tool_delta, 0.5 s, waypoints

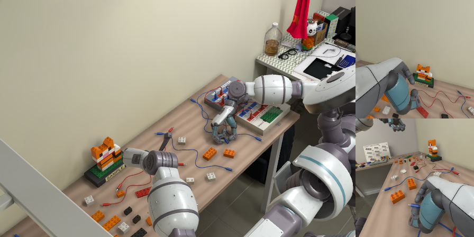R 209 1559 1510, 23 76 -60, -93 -1 -36, 7, tips 25 39 133, 26 78 135, 9 54 92. L -148 1283 1152, 12 82 57, 98 0 -21, 6, tips 24 -39 134, 26 -77 136, 8 -54 93. Camera 1560, -1 68 73, 100 1 0

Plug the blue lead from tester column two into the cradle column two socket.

R499498502499500502493t499505500i500495500m500500500 L500500500500500500499t500501500i500500500m500500500
